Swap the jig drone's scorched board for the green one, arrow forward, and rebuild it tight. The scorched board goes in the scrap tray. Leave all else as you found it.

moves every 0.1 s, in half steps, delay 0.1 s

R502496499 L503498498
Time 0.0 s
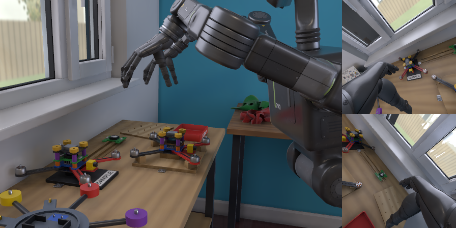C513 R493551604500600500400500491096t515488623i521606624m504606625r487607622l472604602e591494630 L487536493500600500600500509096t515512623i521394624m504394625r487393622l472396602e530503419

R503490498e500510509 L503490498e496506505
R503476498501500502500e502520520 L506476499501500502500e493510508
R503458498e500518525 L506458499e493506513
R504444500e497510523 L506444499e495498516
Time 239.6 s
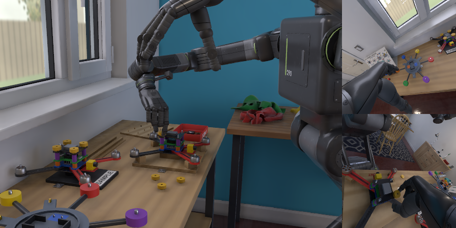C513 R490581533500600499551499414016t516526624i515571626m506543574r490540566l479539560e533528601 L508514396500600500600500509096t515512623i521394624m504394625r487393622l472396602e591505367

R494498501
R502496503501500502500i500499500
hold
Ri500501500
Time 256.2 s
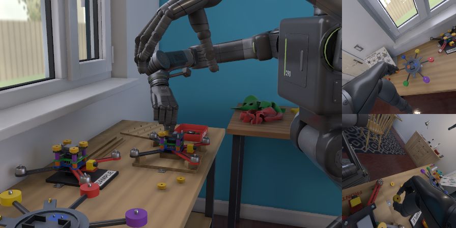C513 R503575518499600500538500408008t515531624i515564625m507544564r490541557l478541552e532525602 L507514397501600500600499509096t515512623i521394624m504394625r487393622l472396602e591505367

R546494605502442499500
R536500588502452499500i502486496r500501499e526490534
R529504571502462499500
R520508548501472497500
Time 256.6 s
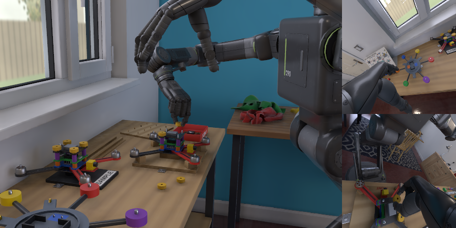C513 R512574539499600499571500430008t515531624i515564625m507545563r490543556l478542551e540523613 L507514397501600500600499509096t515512623i521394624m504394625r487393622l472396602e591505367

R513514527501482497500
R505514513502490499500
R503510505
hold
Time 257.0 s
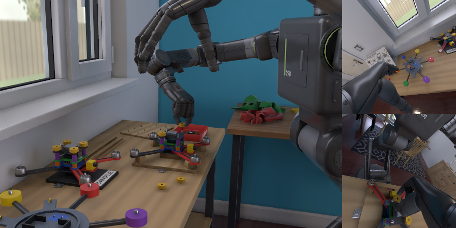C513 R513577542500600500577500436008t515531624i515564625m507545563r490543556l478542551e541524613 L507514397501600500600499509096t515512623i521394624m504394625r487393622l472396602e591505367

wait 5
R500500500
hold
hold
hold
hold
R501500502
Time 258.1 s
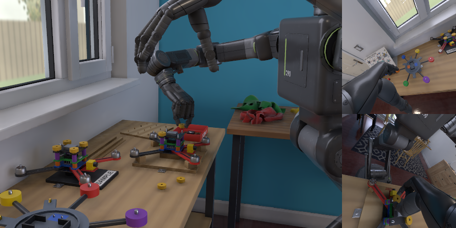C513 R513577542500600500577500436008t515531624i515564625m507545563r490543556l478542551e541524613 L507514397501600500600499509096t515512623i521394624m504394625r487393622l472396602e591505367

R502502503
R502506503
R501508502
R501508502
R503508501
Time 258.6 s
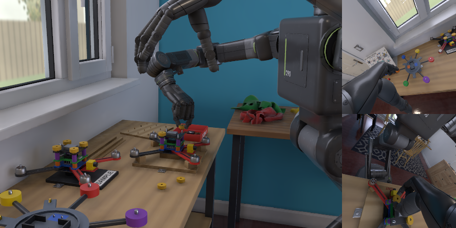C513 R513579542500600500577500436008t515531624i515564625m507545563r490543556l478542551e541525613 L507514397501600500600499509096t515512623i521394624m504394625r487393622l472396602e591505367

R503508501
R501508502
R501508502
R501506502500524500500
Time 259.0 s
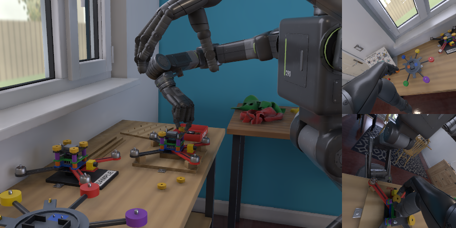C513 R513580542500600500577500436008t515531624i515564625m507545563r490543556l478542551e541525613 L507514397501600500600499509096t515512623i521394624m504394625r487393622l472396602e591505367

R500502500500568500500
R501500502500604500500e569486565
R501500502498618501500
R501500502498596501500
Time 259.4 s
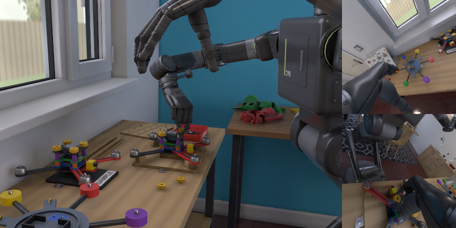C513 R513581542500600501548501412008t515531624i515563625m507545563r490543556l478542551e548525619 L507514397501600500600499509096t515512623i521394624m504394625r487393622l472396602e591505367

R501498502498552501500
hold
hold
R500500500
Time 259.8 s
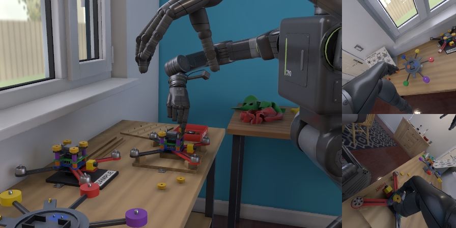C513 R513581542500600500506500400008t514531624i515563625m507545563r490543556l478542551e556523626 L507514397501600500600499509096t515512623i521394624m504394625r487393622l472396602e591505367

Rt502510498i502490497
R500500500500502500500t501503499i501496499
R500500500500496500500t500499500i500501500
R501500502500460500500
R499500498500424500500t500499500i500502500e449510462
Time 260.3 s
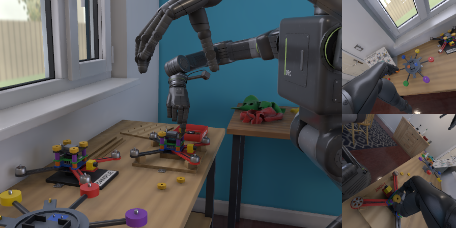C513 R513581542500600500509500400011t514529624i515565625m507545563r490543556l478542551e555523625 L507514397500600500600499509096t515512623i521394624m504394625r487393622l472396602e591505367

R492500477500426500500t500499500i500501500
R492500461500452500500t500499500
R527500482500478500500
R560498521500492500500t500504499
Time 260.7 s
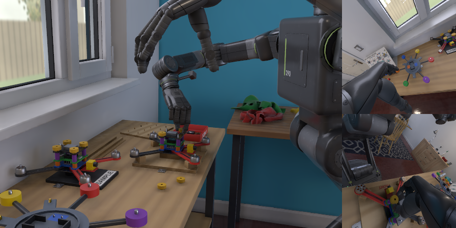C513 R512581539500600500547500412017t514524624i515566625m507545563r490543556l478542551e546525618 L507514397501600500600499509096t515512623i521394624m504394625r487393622l472396602e591505367

R546498557t503507499
R506498563t510512499
R448498530m500500502r500499501l500499501
R425500481t501500500i500501500m500499505r500497503e449504458
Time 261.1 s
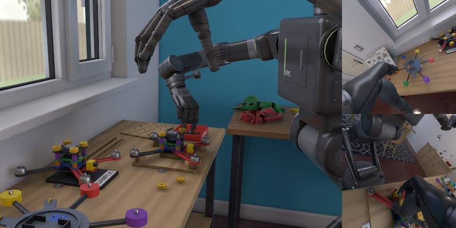C513 R517581548499600500550500414012t514528623i515566625m507545563r490543556l478542551e551525622 L508513397500600500600500509096t515512623i521394624m504394625r487393622l472396602e591505367

R456500442t500497501m500500506r500498506l501498505
R491498436m500499505
R553500472i499495499m500499504
R576498521i499499500m500500502r500501503l500500503
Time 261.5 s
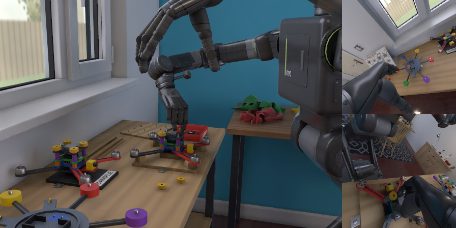C513 R511582538500600500551500414015t514526624i515568625m507544570r490540562l479540555e545526617 L507514396501600500600499509096t515512623i521394624m504394625r487393622l472396602e591505367

R550498559m500500502r500500502l500500502
R504498564t510510499m500500502r500500502l500500502
R447498528t504505499r500500502
R424500479t501501500m499500502l500500501e449504458
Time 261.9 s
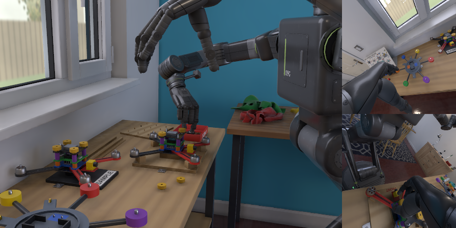C513 R517581548499600500550500414014t515526624i515568625m507543572r490540564l478540558e551525622 L508513397500600500600500509096t515512623i521394624m504394625r487393622l472396602e591505367

R456500442r500500501
R495498438i499493499l501500501
R556500473
R576498521i500499500
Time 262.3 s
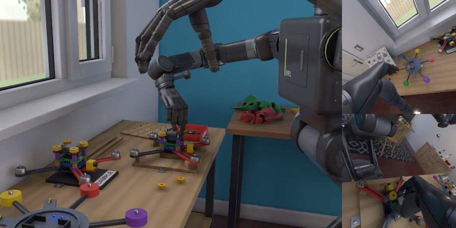C513 R511582538500600500551500414015t515525624i515569626m506543574r490540566l479540559e545526617 L507514396501600500600499509096t515512623i521394624m504394625r487393622l472396602e591505367

R550498559
R504498564t510510500
R447498528
R425500481t500501500e448502456
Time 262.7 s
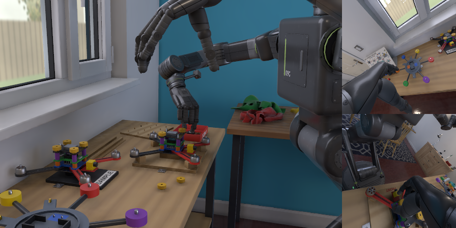C513 R517581548499600500550500414015t515526624i515569626m506543574r490540566l479540559e551525622 L508513397500600500600500509096t515512623i521394624m504394625r487393622l472396602e591505367

R456500442
R495498438
R556500473t500499500i500495499
R576498521i500498500
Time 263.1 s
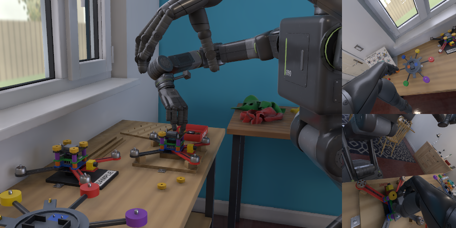C513 R510582539500600500550500414015t515526624i515569626m506543574r490540566l479540559e544525616 L507514396501600500600499509096t515512623i521394624m504394625r487393622l472396602e591505367

R550498559i500499500
R504498564t512510500
R447498528t504506500
R425500481t501501500
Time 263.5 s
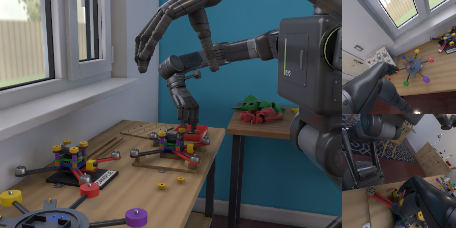C513 R517581548499600500550500414015t516525625i515568626m506543574r490540566l479540559e551524622 L508513397500600500600500509096t515512623i521394624m504394625r487393622l472396602e591505367

R457498444t499500500e449506455
R495498438t499499500e468500472
R554500474e511494512
R576498521
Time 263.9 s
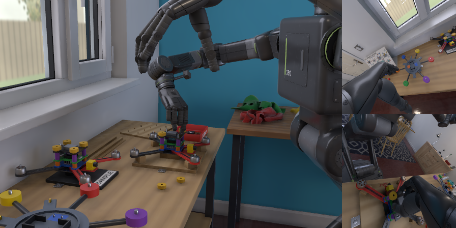C513 R510582539500600500550500414015t516526625i515569626m506543574r490540566l479540559e544525616 L507514396501600500600499509096t515512623i521394624m504394625r487393622l472396602e591505367

R550498559
R503498563t509510499
R444498527t503505499
R425500481t500501500
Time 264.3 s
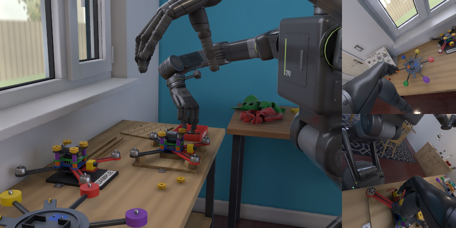C513 R517581548499600500550500414015t516525624i515568626m506543574r490540566l479540559e551524622 L508513397500600500600500509096t515512623i521394624m504394625r487393622l472396602e591505367

R457500444
R495498438e471502473
R554500474e511494512
R578496516e543488540
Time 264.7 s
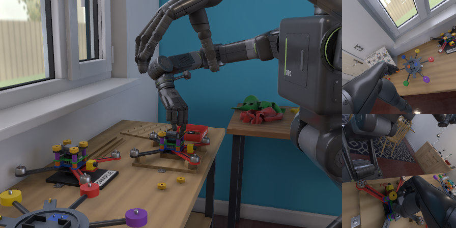C513 R511582538500600500551500414016t515525625i515569626m506543574r490540566l479540559e545525617 L507514396501600500600499509096t515512623i521394624m504394625r487393622l472396602e591505367

R567498529
R540498514t510511500
hold
Rt501502500
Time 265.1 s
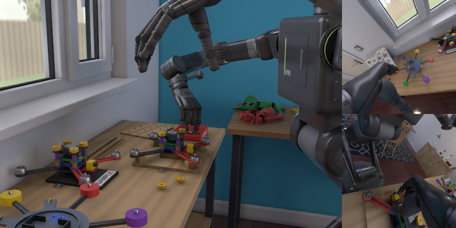C513 R521581541499600500550500414016t515524625i515568626m506543574r490540566l479540559e551524622 L508513397500600500600500509096t515512623i521394624m504394625r487393622l472396602e591505367

Rt499499500
hold
R499498507
R485498531
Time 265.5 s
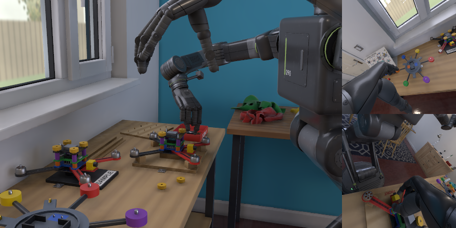C513 R521582541500600500550500414015t515526625i515568626m506543574r490540566l479540559e551524622 L507514397501600500600499509096t515512623i521394624m504394625r487393622l472396602e591505367

R464498550
R437500527
R426500482
R460498445
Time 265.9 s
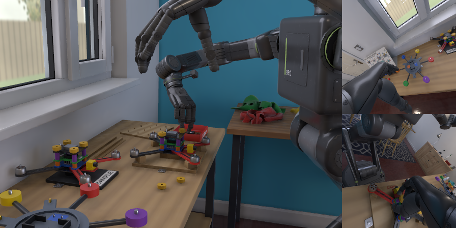C513 R514582547501600500551499414016t515525625i517570626m506543574r490540566l479540559e548525619 L508514397500600500600500509096t515512623i521394624m504394625r487393622l472396602e591505367

R497496437e468502472
R555500471e511494512
R575498519e544488542
R549498558t504504499e550488543
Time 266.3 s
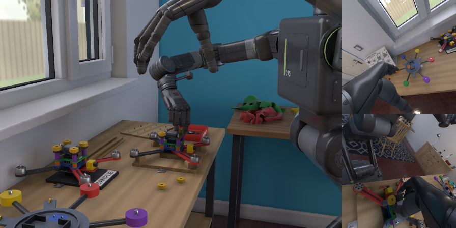C513 R514582539499600500550501414022t508519625i515568626m506543574r490540566l479540559e548524620 L506514396501600501600499509096t515512623i521394624m504394625r487393622l472396602e591505367

R503500563t509510499
R445498529
R425500481t500501500
R457500444
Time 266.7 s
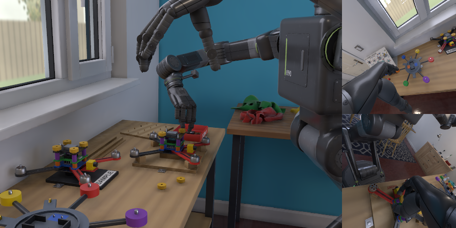C513 R515582548499600500550500413015t516526624i515568626m506543574r490540566l479540559e551524622 L508513397500600500600500509096t515512623i521394624m504394625r487393622l472396602e591505367

R495498438
R554500474
R578498520e544486542
R550498559
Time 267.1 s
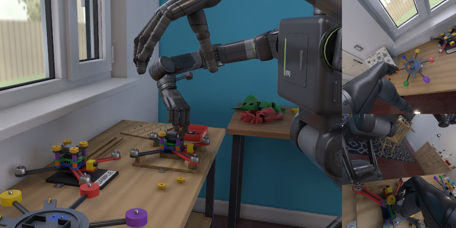C513 R513582538500600500550500414018t511523624i515568626m506543574r490540566l479540559e545526617 L507514396501600500600499509096t515512623i521394624m504394625r487393622l472396602e591505367

R504498564t510509500
R445498529
R425500481t501501500
R456500442t499500500
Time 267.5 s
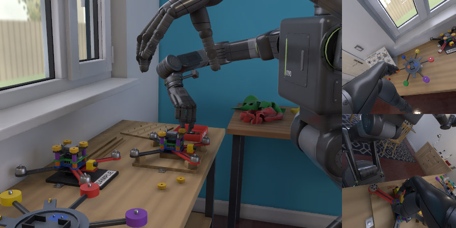C513 R515582548499600500550500413015t516526625i515568626m506543574r490540566l479540559e551524622 L508513397500600500600500509096t515512623i521394624m504394625r487393622l472396602e591505367

R495498438
R554500474e510492510
R576498521
R549498558
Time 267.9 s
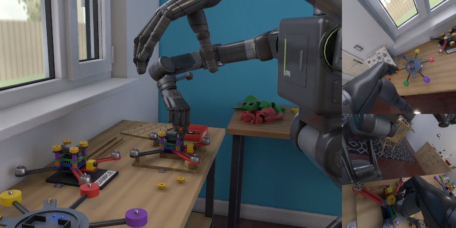C513 R513582538500600500550500414018t511523625i515568626m506543574r490540566l479540559e545525617 L507514396501600500600499509096t515512623i521394624m504394625r487393622l472396602e591505367

R506500563t510509500
R445498529t504505500
R426498482t501501500
R457498444t499500500
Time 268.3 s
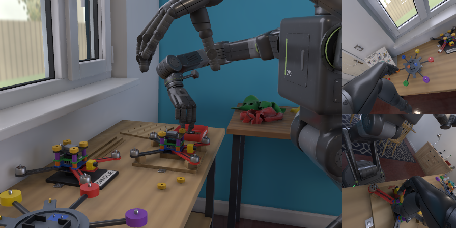C513 R514582547501600500551499414015t516526625i516570626m506543574r490540566l479540559e548525620 L508513397500600500600500509096t515512623i521394624m504394625r487393622l472396602e591505367

R495498438
R554502474
R576498521e544486542
R549498558
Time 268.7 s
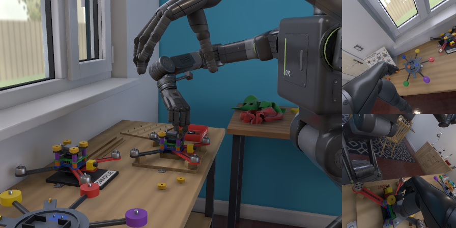C513 R513582538500600500550500414018t512523625i515568626m506543574r490540566l479540559e545526617 L507514396501600500600499509096t515512623i521394624m504394625r487393622l472396602e591505367

R503498563t509510499
R447498528t503504499
R426500482
R457500444t499499500
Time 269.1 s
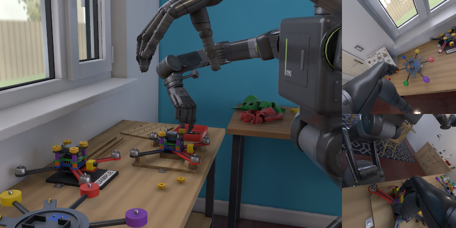C513 R515582548499600500550500413014t516526624i515568626m506543574r490540566l479540559e551524622 L508513397500600500600500509096t515512623i521394624m504394625r487393622l472396602e591505367

R495498438
R554500474e510494510
R576498521
R549498558
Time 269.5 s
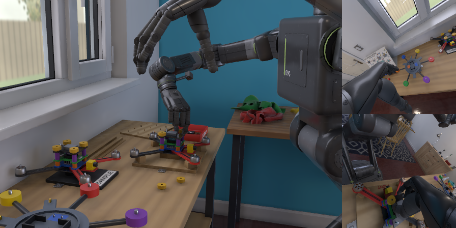C513 R513582538500600500550500414017t512523624i515568626m506543574r490540566l479540559e545525617 L507514396501600500600499509096t515512623i521394624m504394625r487393622l472396602e591505367

R505500566t514507501
R448498530t507506500
R426500482t501502500
R457500444t499500500
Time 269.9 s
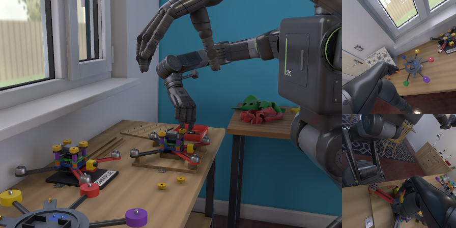C513 R515582548499600500550500413015t516525625i515568626m506543574r490540566l479540559e551524622 L508513397500600500600500509096t515512623i521394624m504394625r487393622l472396602e591505367

R489496432e468502472
R548500471e510494510
R577498514500500500500e543488540
R567498529
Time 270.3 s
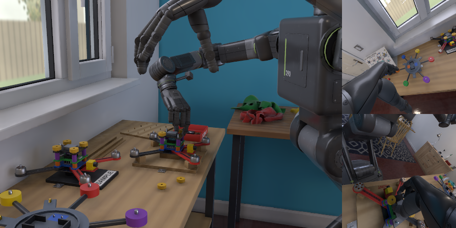C513 R514582538499600500550500414020t508520625i515568626m506543574r490540566l479540559e547524619 L506514396501600501600499509096t515512623i521394624m504394625r487393622l472396602e591505367

Rt512509500
Rt506509499
Rt501502500
Rt499500500
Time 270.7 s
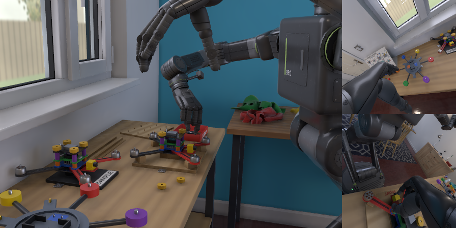C513 R521582541500600500551500414015t516526624i515568626m506543574r490540566l479540559e550524622 L508513397500600500600500509096t515512623i521394624m504394625r487393622l472396602e591505367

hold
hold
R502500503
hold
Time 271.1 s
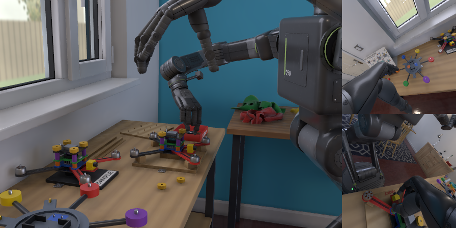C513 R521582541500600500551500414015t515526625i515568626m506543574r490540566l479540559e550524622 L507514397501600500600499509096t515512623i521394624m504394625r487393622l472396602e591505367

hold
hold
R483498530
R462498551
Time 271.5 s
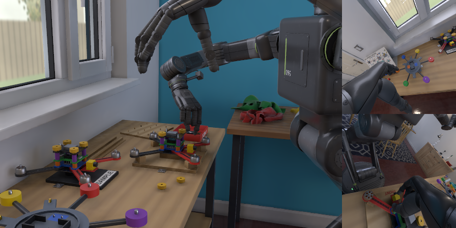C513 R520582543500600500551500414015t515526625i515568626m506543574r490540566l479540559e551524622 L507514397501600500600499509096t515512623i521394624m504394625r487393622l472396602e591505367

R436498529
R427498481
R457498444
R483494429i497500500e467504470
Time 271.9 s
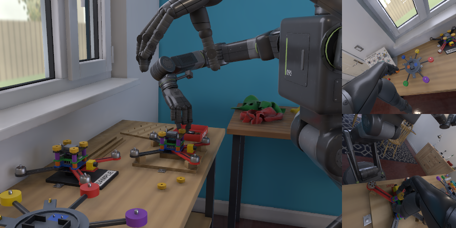C513 R513582546503600501552499415016t515526625i520570626m506543574r490540566l479540559e548525620 L508513398500600500600500509096t515512623i521394624m504394625r487393622l472396602e591505367

R506500467i497494499e494492497
R521500516e522490522
R517498534
hold
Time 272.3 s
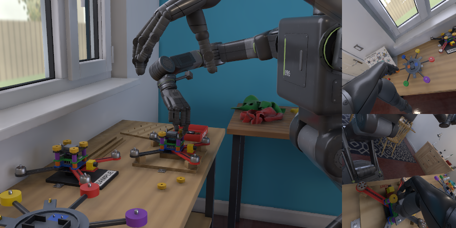C513 R512582542500600500551500414015t515526624i516568626m506543574r490540566l479540559e547524619 L507514396501600501600499509096t515512623i521394624m504394625r487393622l472396602e591505367

hold
R500498500
hold
hold
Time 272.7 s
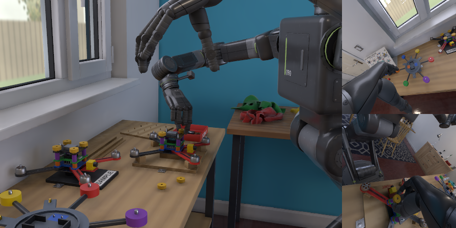C513 R513582542500600500551500414015t515526624i516568626m506543574r490540566l479540559e547524619 L507514397500600500600499509096t515512623i521394624m504394625r487393622l472396602e591505367

Rt500503500i500496500
Rt500505500i500494500
Rt500505500i500494500
Rt500501500i500497499
